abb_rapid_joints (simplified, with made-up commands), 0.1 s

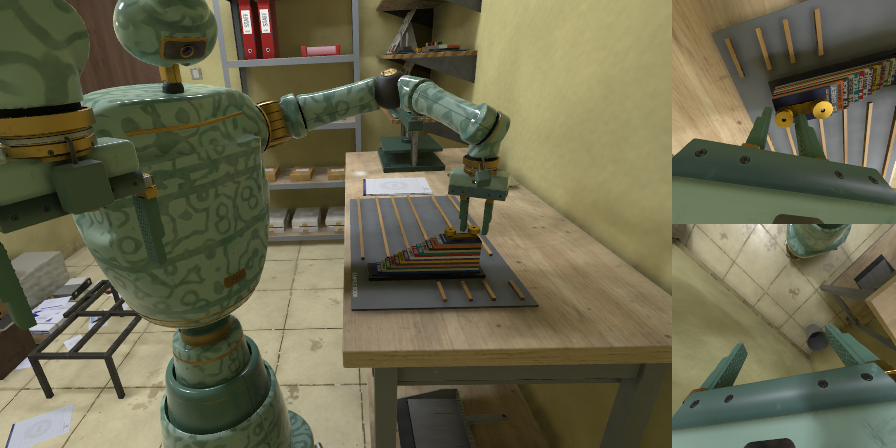R joints 134 68 -100 114 163 -135 98, 385 -334 283, 0 0 -100, 0 100 0, 110. L joints 116 43 -121 79 134 -92 152, 556 324 116, -1 0 -100, -100 -9 0, 34. Torso joints 338. Base. Camera 753 -461 463, -53 75 -40, 82 56 -5
T_ROB_R: MoveAbsJ [133.9,67.5,-100.3,113.5,163.1,-134.9,98.3], v10, fine, tool0;
T_ROB_R: g_MoveTo 110.0;
T_ROB_L: MoveAbsJ [116.1,43.4,-120.6,78.8,134.5,-91.7,152.0], v10, fine, tool0;
T_ROB_L: g_MoveTo 33.6;
Set_torso [337.5];
Set_base [0.0,0.0,0.0];

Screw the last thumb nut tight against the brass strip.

T_ROB_R: MoveAbsJ [134.0,67.6,-100.4,113.6,163.2,-134.9,98.4], v10, fine, tool0;
T_ROB_L: MoveAbsJ [115.3,43.7,-119.2,78.9,133.9,-92.5,146.5], v60, fine, tool0;
Set_base [0.1,0.0,0.0];
